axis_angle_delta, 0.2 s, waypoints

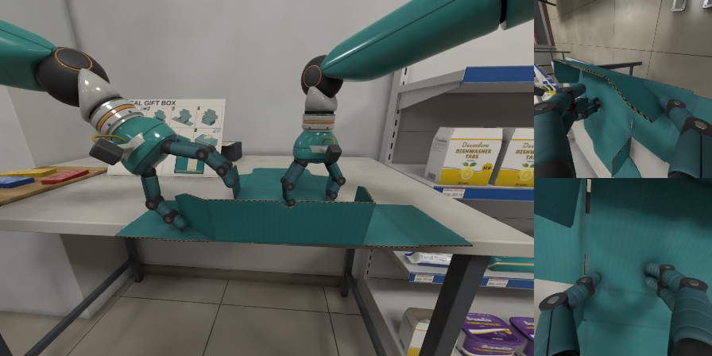R 583 -51 19, 0 1 -100, -29 96 1, 60, tips 0 -39 146, 12 38 146, -12 38 146. L 470 136 65, 3 -67 -74, -3 74 -67, 101, tips 0 59 145, 12 -59 146, -12 -58 147. Base. Head 5 18. Camera 194 8 192, 95 9 -30, 9 -100 0

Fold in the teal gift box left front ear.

right position: 0.0 -0.1 -1.4; rotation: 0.62 0.78 0.10 0.7; gripper: 6.0; thumb: 0.0 0.1 0.1; index: 0.0 0.1 0.1; middle: 0.0 0.1 0.1
left position: 2.6 -1.8 0.0; rotation: 0.43 -0.90 0.03 0.2; gripper: 10.1; thumb: 0.0 0.0 0.0; index: 0.0 0.0 0.0; middle: 0.0 0.0 0.0
base: 0.0 0.0 0.0
